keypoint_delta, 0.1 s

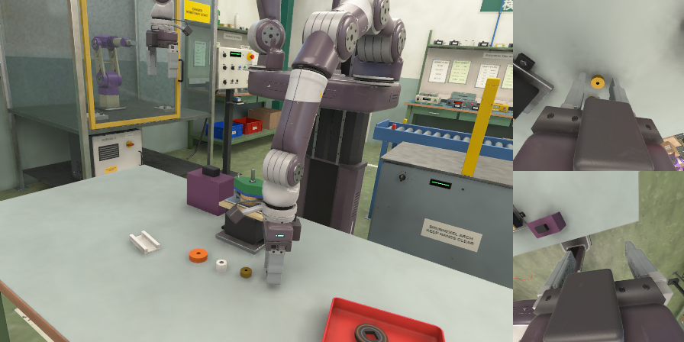R -290 68 1116, -1 100 1, -77 -1 63, 94. L 64 418 616, 0 100 0, 5 0 -100, 46. Base. Camera 438, 2 31 95, 100 -7 0

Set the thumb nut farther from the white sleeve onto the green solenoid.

R500500500 L501505501501500499495500498 B500500500
